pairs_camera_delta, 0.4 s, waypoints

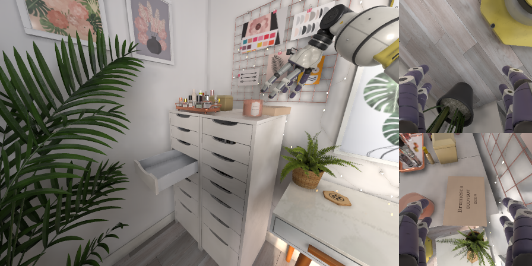R 469 -239 779, -31 68 67, 83 -15 54, 202, tips 29 -116 234, 29 117 234, -29 117 234, -29 -117 235. L -363 873 325, -4 86 50, 6 50 -86, 202, tips 29 117 235, 29 -116 235, -29 -116 235, -29 116 235. Camera 1264, 0 -96 -26

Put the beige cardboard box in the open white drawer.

R: position x=+0 y=+15 z=+4 rotation rx=-1.6 ry=+2.7 rz=-0.2 grip=-6 thumb thumb_x=+0 thumb_y=+5 thumb_z=+1 index index_x=+0 index_y=-8 index_z=+1 middle middle_x=+0 middle_y=-8 middle_z=+1 ring ring_x=+0 ring_y=+8 ring_z=+1 | L: position x=+0 y=+0 z=+0
